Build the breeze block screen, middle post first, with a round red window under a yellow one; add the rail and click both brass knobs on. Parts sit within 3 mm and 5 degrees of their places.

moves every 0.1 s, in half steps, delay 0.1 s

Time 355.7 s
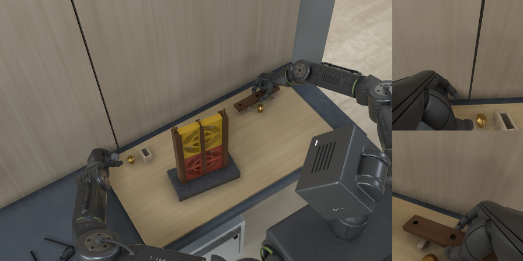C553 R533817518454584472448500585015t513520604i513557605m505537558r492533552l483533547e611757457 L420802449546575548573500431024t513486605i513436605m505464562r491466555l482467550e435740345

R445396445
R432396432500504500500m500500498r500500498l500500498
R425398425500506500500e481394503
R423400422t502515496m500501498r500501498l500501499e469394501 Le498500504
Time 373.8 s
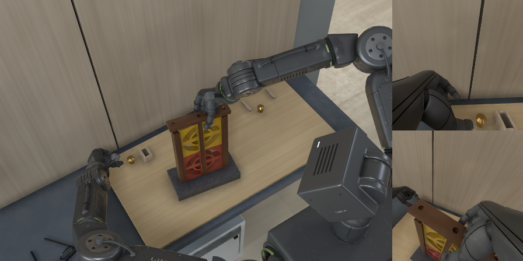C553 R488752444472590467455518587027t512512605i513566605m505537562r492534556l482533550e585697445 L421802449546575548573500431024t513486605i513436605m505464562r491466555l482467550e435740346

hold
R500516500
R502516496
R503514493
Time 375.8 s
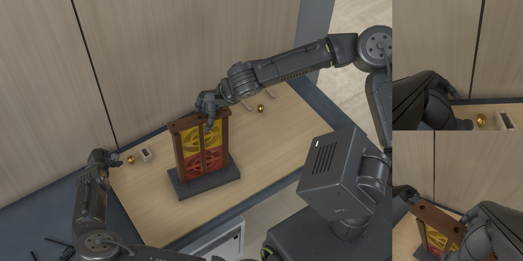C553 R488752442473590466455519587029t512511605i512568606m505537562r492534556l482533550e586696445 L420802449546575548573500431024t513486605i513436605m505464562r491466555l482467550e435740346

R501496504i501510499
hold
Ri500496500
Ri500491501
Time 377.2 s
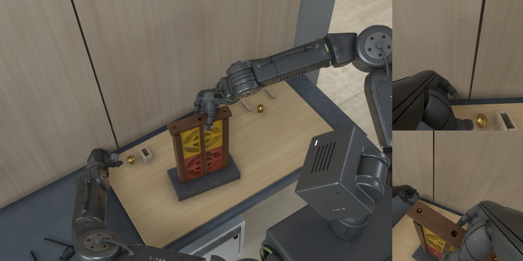C553 R488752443473590466455519587028t512511605i513567605m505537562r492534556l482533550e586697445 L420802449546575548573500431024t513486605i513436605m505464562r491466555l482467550e435740346

R501504502
R501502504
hold
hold
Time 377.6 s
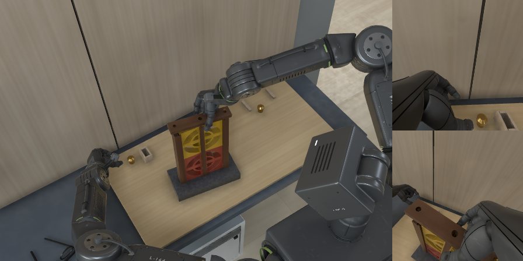C553 R488753444473590466455519587028t512511605i513567605m505537562r492534556l482533550e585697446 L420802449546575548573500431024t513486605i513436605m505464562r491466555l482467550e435740346

hold
hold
R503502501
R503506501
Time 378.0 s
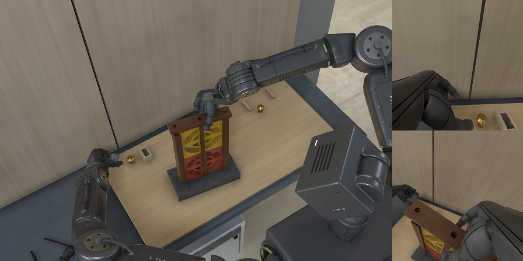C553 R487753444473590466455519587028t512511605i513567605m505537562r492534556l482533550e585697446 L420802449546575548573500431024t513486605i513436605m505464562r491466555l482467550e435740346

R503508501
R502508499
R503508498
R506506494m500499501
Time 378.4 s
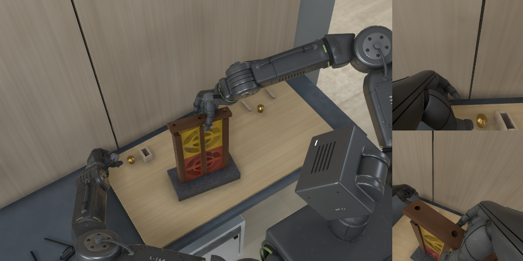C553 R487754444473590466455519587028t512511605i513567605m505537562r492534556l482533550e585698446 L420802449546575548573500431024t513486605i513436605m505464562r491466555l482467550e435740346

R506506491
Rm500499502
R505506490
R507506488
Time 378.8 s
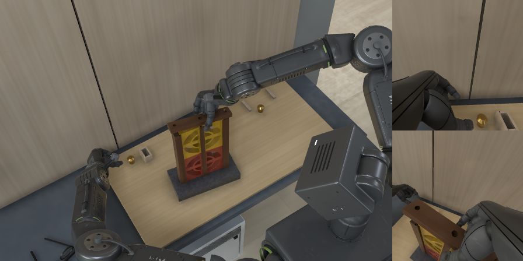C553 R487754444473590466455519587028t513512605i513567605m505537561r492534556l482533550e585698446 L420803449546575548573500431024t513486605i513436605m505464562r491466555l482467550e435740346

hold
Rm500499502
hold
hold
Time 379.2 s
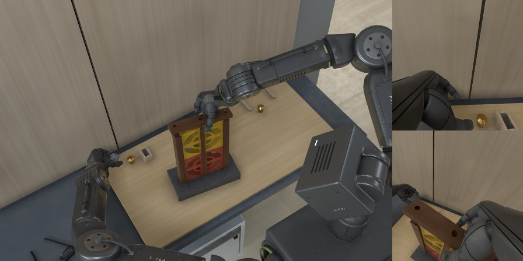C553 R488754444473590467455519587028t513512605i513567605m505537562r492534556l482533550e585697446 L420802449546575548573500431024t513486605i513436605m505464562r491466555l482467550e435740346

R503504498499500498500
R502500499498500497500
R500496500498500494500
R501494502497500492500
R498492504498500487500
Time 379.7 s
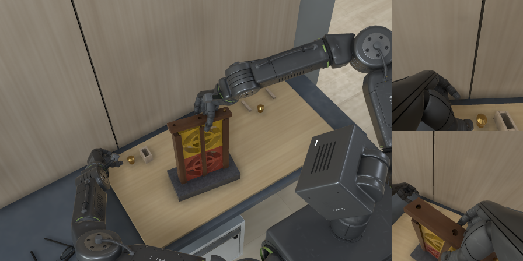C553 R488754444474591466455520587027t513512605i513567605m505536563r492534556l482533550e585698446 L420802449546575548573500431024t513486605i513436605m505464562r491466555l482467550e435740346

R498492504498500482500m500500499
R498492504497500478500m500501499
R498494501497500478500e462498486
R498496501497498478500
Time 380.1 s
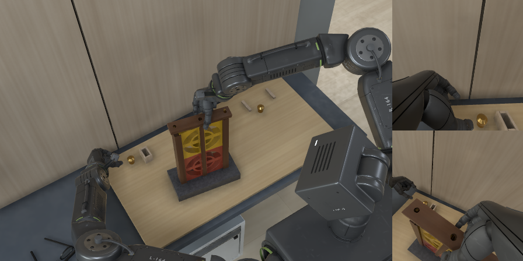C553 R487753445485592465458526587028t513512605i513567605m505536563r492534556l482533550e581698445 L420802449546575548573500431024t513486605i513436605m505464562r491466555l482467550e435740346

R497496499499498479500
R497498499499498479500
R499498498498498482500
R502500496
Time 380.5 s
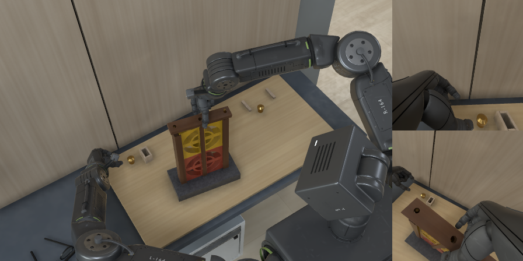C553 R487752445497593463460532586028t513512605i513567605m505537563r492534556l482533550e575697442 L420802449546575548573500431024t513486605i513436605m505464562r491466555l482467550e435740346

R504500495
R506500494
R507498493
R506498494500500500500
